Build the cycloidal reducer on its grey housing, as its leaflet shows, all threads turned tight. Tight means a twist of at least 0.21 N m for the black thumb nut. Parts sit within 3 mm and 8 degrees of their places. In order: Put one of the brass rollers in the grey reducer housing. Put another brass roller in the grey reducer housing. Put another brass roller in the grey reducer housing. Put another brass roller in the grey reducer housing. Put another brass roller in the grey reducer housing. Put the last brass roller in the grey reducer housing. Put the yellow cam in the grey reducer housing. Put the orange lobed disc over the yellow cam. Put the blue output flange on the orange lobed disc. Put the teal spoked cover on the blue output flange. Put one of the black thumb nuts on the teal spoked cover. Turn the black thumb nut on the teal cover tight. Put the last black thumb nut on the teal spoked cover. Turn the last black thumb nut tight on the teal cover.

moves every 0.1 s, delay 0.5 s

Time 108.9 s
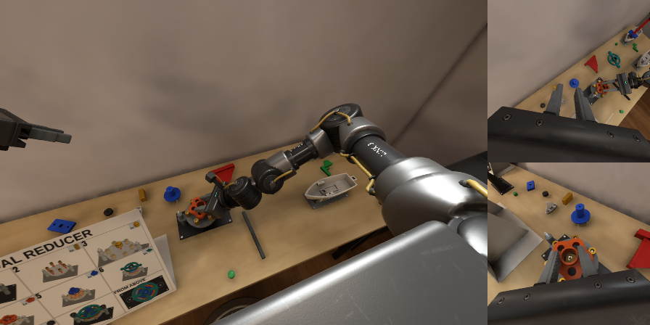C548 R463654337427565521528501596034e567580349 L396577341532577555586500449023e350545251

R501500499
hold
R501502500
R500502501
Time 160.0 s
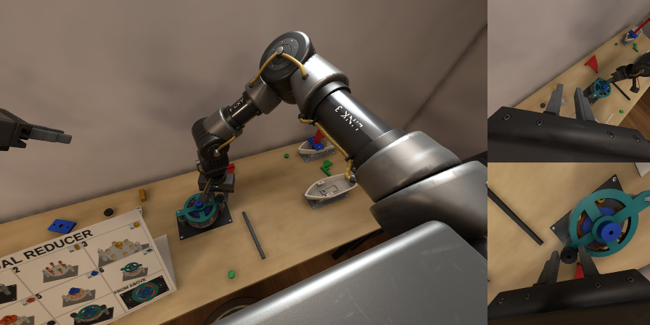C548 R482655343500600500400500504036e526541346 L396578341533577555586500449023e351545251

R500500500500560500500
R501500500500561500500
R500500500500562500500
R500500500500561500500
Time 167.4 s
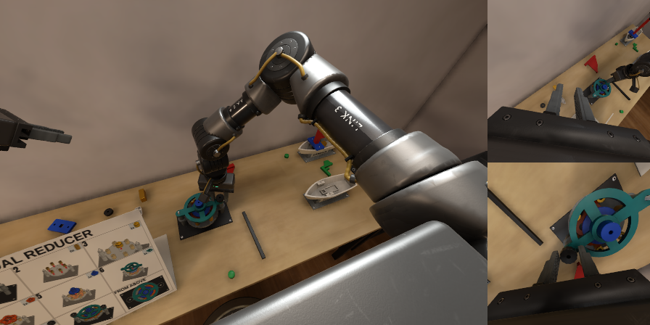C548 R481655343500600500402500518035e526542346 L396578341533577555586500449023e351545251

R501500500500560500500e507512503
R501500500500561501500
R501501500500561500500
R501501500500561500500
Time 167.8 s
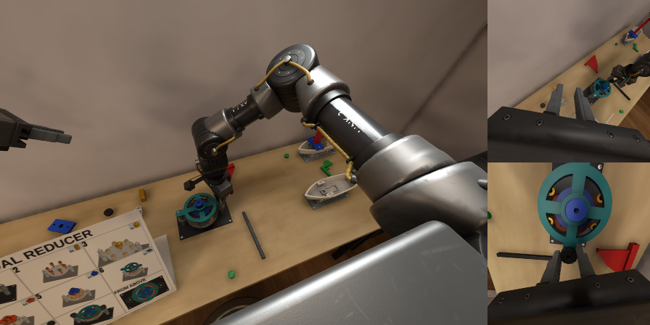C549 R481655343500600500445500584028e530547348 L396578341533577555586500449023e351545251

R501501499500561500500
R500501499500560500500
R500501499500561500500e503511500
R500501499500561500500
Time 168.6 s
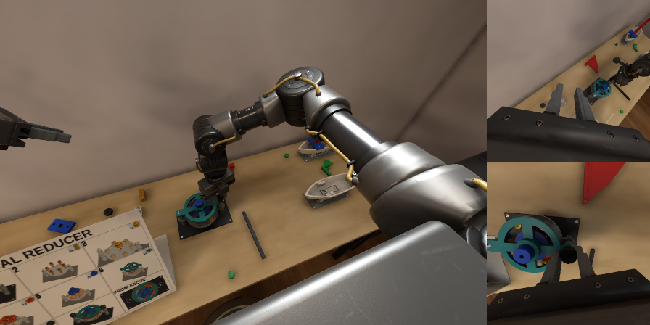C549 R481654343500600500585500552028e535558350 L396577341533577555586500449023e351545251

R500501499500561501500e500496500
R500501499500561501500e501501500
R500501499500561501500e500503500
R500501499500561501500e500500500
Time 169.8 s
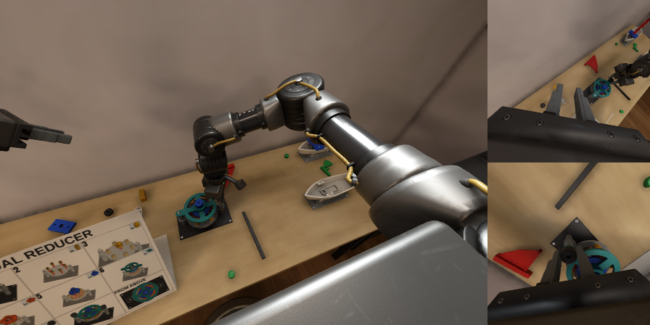C548 R481655343500600500469500405028e536561350 L396578341533577555586500449023e350546251

R500501500500500500500
hold
R500501500500488500510
R500501500500466500508
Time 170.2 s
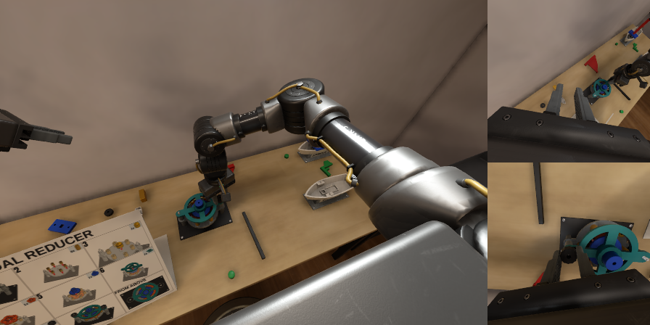C548 R481656343500600500419500441028e537564350 L396578341533577555586500449023e350546251

R500501500500448500500e496487500
R500501500500440500500
R499499500500438500500
R500499499500438500500
R500499500500439500500e494484499
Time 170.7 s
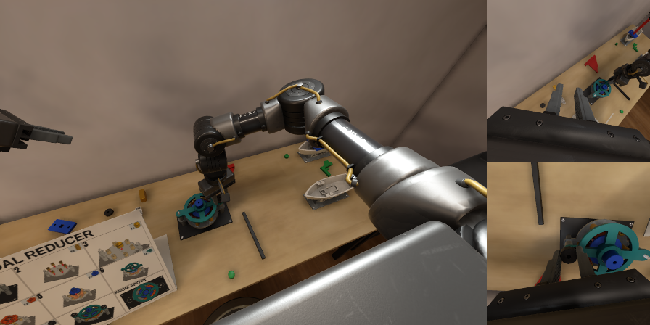C548 R481656343500600500421500439028e537564350 L396578341533577555586500449023e350546251

R501500500500440500500
R500500500500440500500
R500499500500439500500
R500500500500438499500e491486497
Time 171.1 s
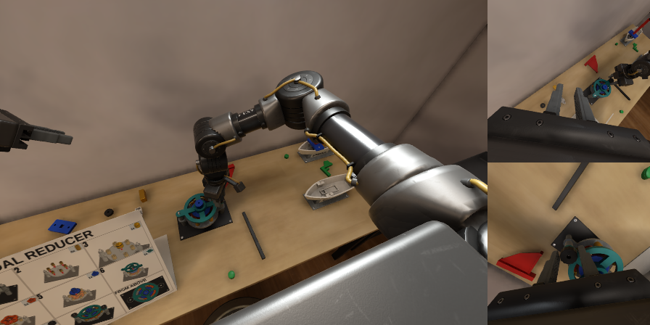C548 R482656343500600500481500402036e535560350 L396578341533577555586500449023e350546251

R500499500500439500500
R500499500500440500500e491484496
R500500500500440500500
R500500500501439500500e494490497
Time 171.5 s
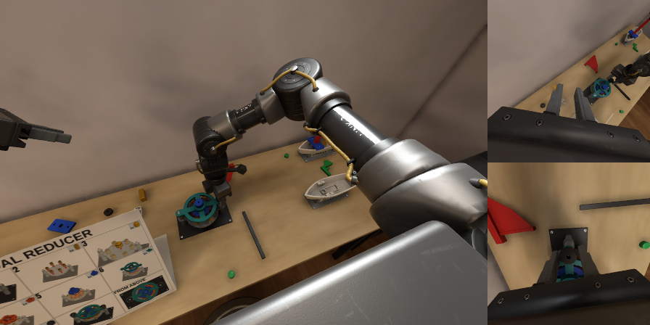C548 R481655343500600500557500418036e533553349 L396577341533577555586500449023e351545251

R500500500500439500500
R500500500500439500500e500499500
R500500500500439500500
R501500500500439500500e504503502
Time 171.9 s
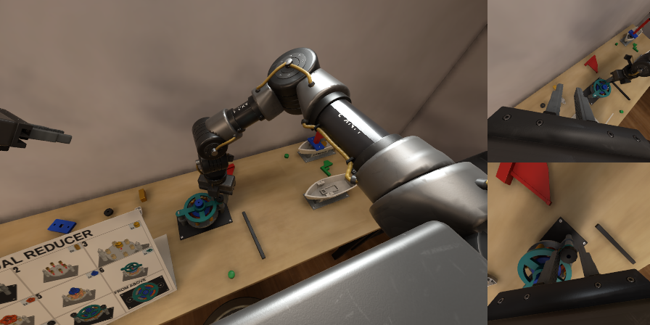C548 R481655343500600500599500485036e530548348 L396578341533577555586500449023e351546251

R501500500500439500500
R500500500500439500500e504504502
R500500500500439500500
R500500499500439500500e502502501
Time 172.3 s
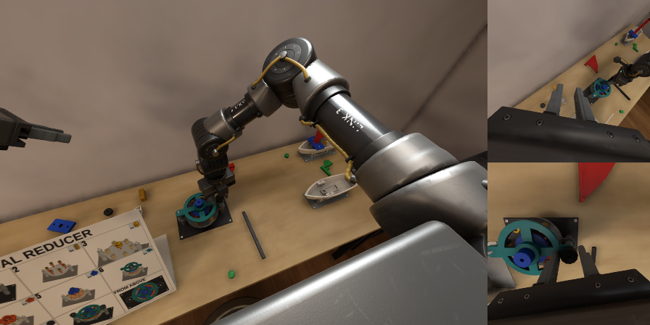C548 R481655343500600500579500562036e528545347 L396577341533577555586500449023e351545251

R500499500500439500500e498499499
R500500500500439500500e502502501
R500500500500439500500
R501500500500439500500
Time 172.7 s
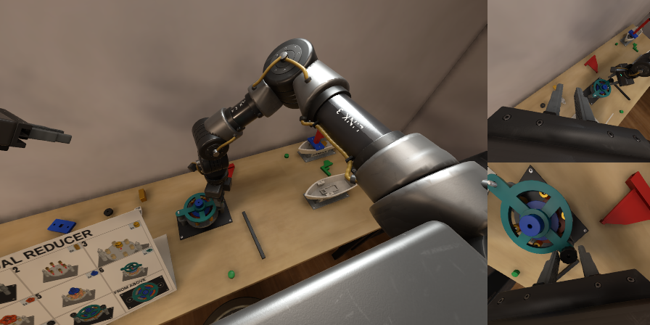C548 R481655343500600500511500599036e528545347 L396578341533577555586500449023e350545251

R500499500501439500500
R500499500501451500500
R500500499500473499500
hold
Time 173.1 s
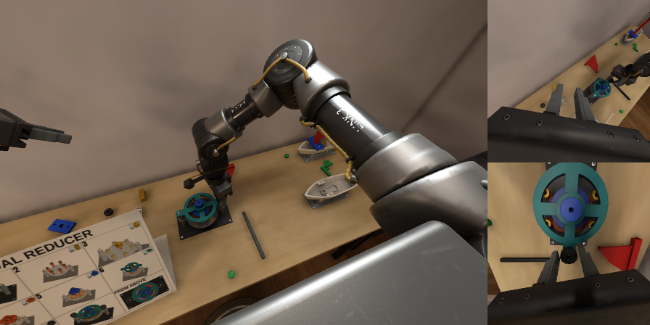C548 R481655343500600500436500576036e528545347 L396578341533577555586500449023e350546251

hold
hold
R500500500500523501464
R500500500500546501500
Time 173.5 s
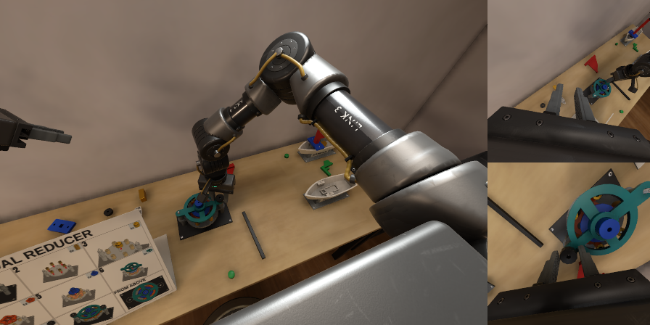C548 R481655343500600501400500510036e526542346 L396578341533577555586500449023e351545251

R500500500500561500500
R500500500500563500500
R500500500500563500500
R500500500500563501500
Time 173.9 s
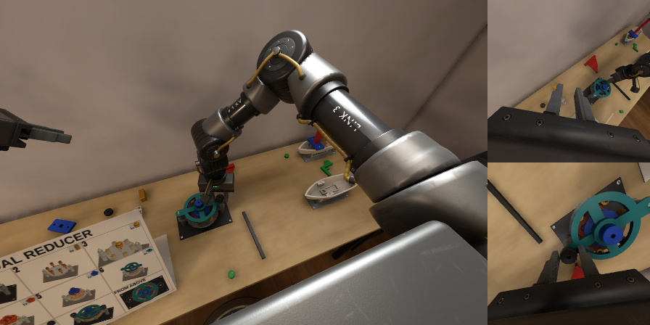C548 R481655343500600500400500502036e525541346 L396578341533577555586500449023e350545251

R500500500500562501500
R500500500500562501500
R500500500500562501500e507513503
R500500500500563501500
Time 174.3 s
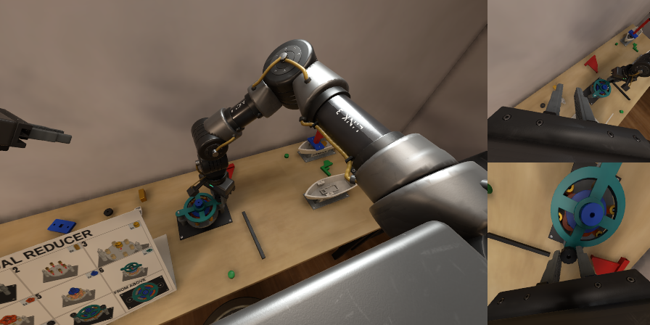C549 R481655343500600500424500565028e528546347 L396578341533577555586500449023e350545251

R500500500500563500500
R500500499500563500500
R500500499500562500500
R500500499500563500500
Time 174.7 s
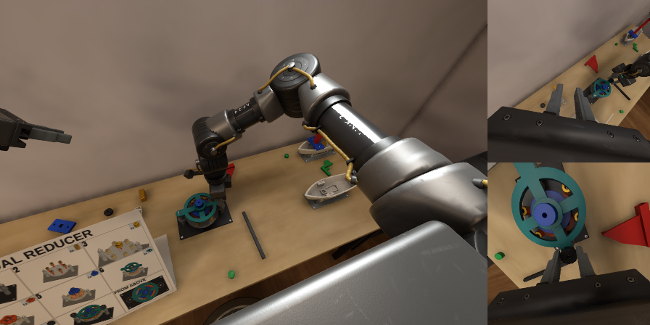C548 R481655343500600500496500600028e532552349 L396578341533577555586500449023e351545251

R500500499500562500500e501505500
R500499499500562500500e500499500
R500499499500562500500e499500500
R500499499500563500500e500500500
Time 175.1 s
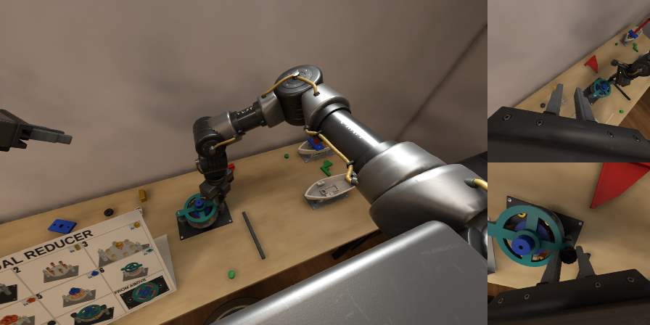C548 R481656343500600500571500570028e535558350 L396578341533577555586500449023e350546251

R500499499500563501500
R500499499500563500500e499497500
R500499499500562500500
R500499500500559500500e499499500
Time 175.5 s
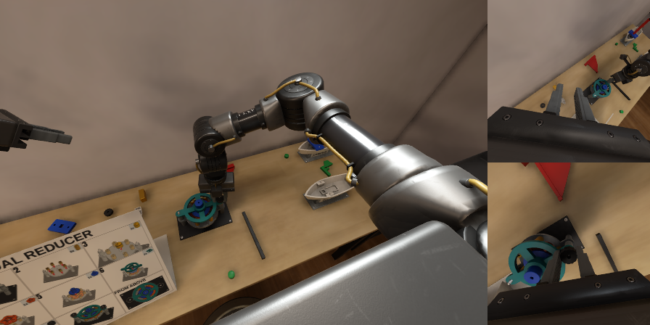C548 R481656343500600500600500495028e536561350 L396578341533577555586500449023e350546251

R500499500500540500500
hold
hold
hold
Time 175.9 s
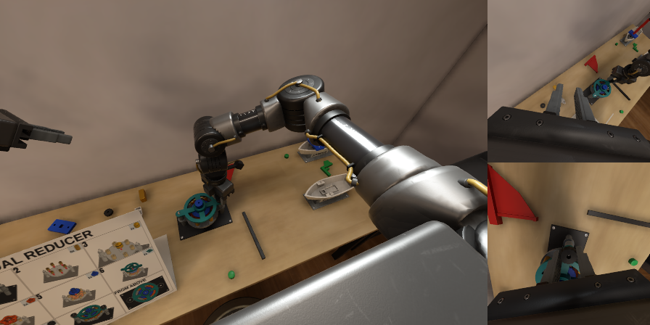C549 R481656343500600500563500423028e536562350 L396578341533577555586500449023e350546251

hold
hold
hold
R500498500
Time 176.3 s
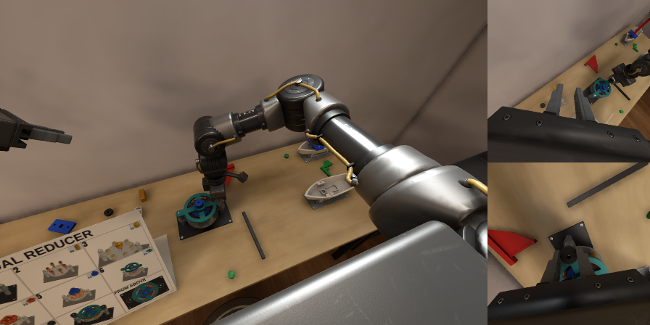C548 R481656343500600500513500401028e536562350 L396578341533577555586500449023e350546251

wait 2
R500498499500522500500e498494500
R500498500500544500500e498495500
R500498500500558500500
R500498500500555500500e499498500
R500498500500537500500
R500498500501517500500
hold
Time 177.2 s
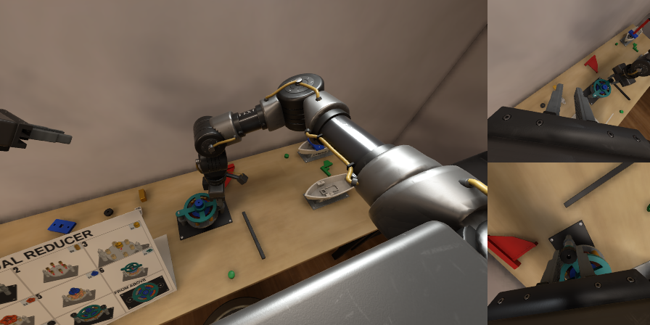C549 R481656343500600500496500400028e536562350 L396578341533577555586500449023e350546251

hold
hold
R500498500500478500510e498491500
R500498500500456500508
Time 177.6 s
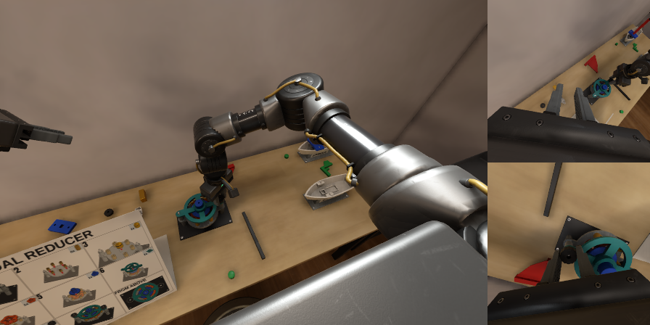C548 R481656343500600500440500420028e536561350 L396578341533577555586500449023e350546251

R500498500500441500500
R500499499500440500500e495485498
R500500500500439500500
R501500500500439500500
R501500500500439500500e494486498
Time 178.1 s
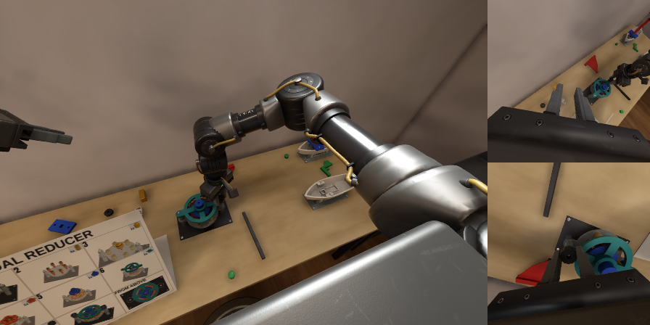C548 R481656343500600500445500416028e535560350 L396578341532577555586500449023e350546251

R501500499500439500500
R500500500501439500500
R500500500500443500500e491487496
R500500500500463500500
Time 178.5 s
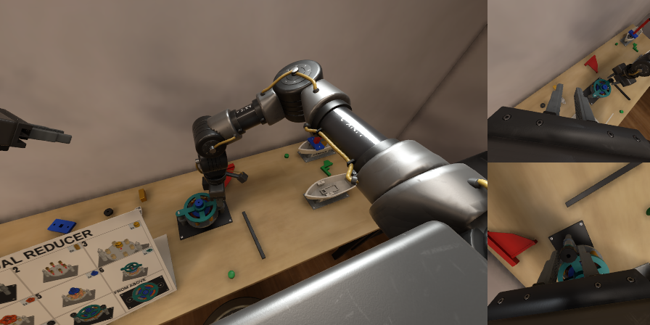C548 R481655343500600500520500402036e533554349 L396578341533577555586500449023e351545251

R500499500500483500500
hold
hold
hold
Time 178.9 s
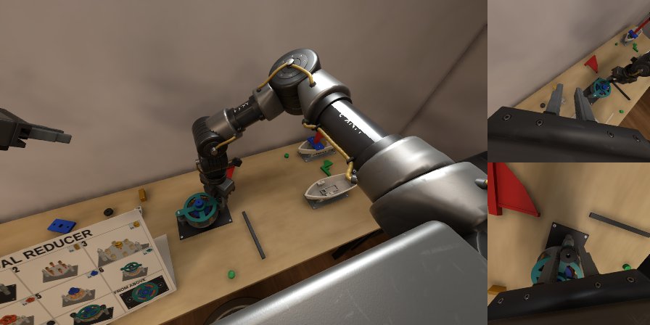C548 R481655343500600500585500447036e531549349 L396577341533577555586500449023e350545251

hold
hold
R500501500
hold
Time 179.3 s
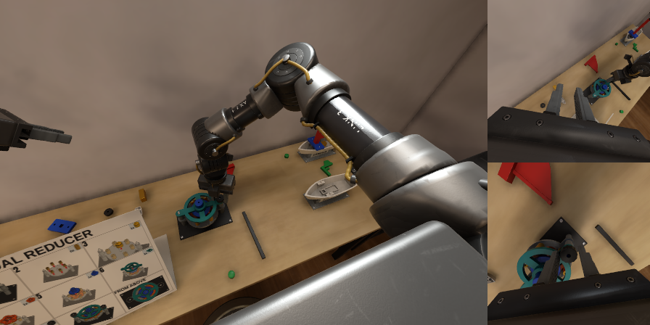C548 R481655343500600500598500479036e529547348 L396578341533577555586500449023e351546251

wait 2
R501500500500519500464
R501500500500534500500
R501500500500530500500
hold
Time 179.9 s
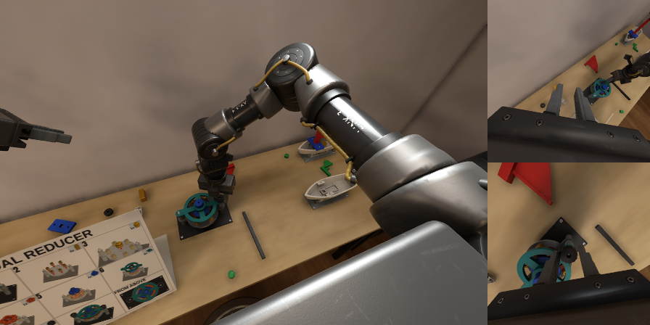C548 R481655343500600500598500478036e529547348 L396578341533577555586500449023e350546251

R500500500500503500500
R500500499
hold
hold
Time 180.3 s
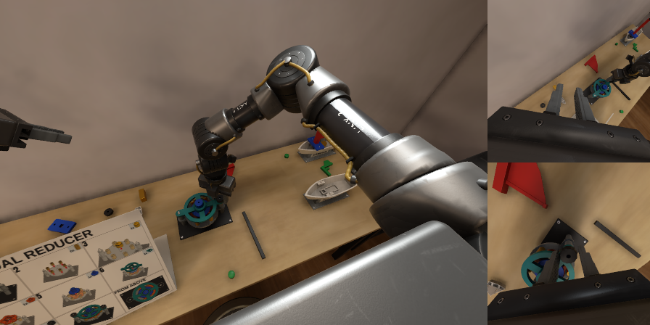C548 R482655343500600500591500458036e530549348 L396578341533577555586500449023e351546251

hold
hold
R500500499500522500500e503502502
R500500499500543500500
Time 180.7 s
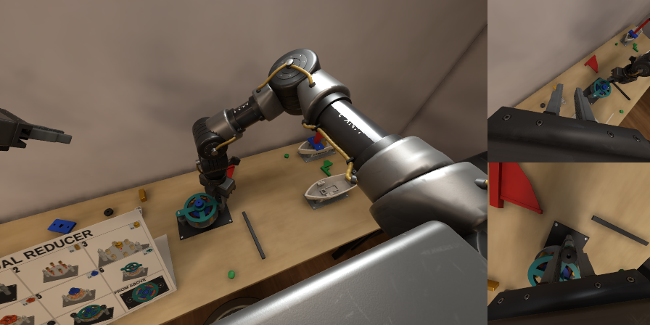C548 R481655343500600500585500447028e531550349 L396578341533577555586500449023e350546251

R500500499500558500500
R500500499500556501500e507513503
R500500500500540501500
R501500500
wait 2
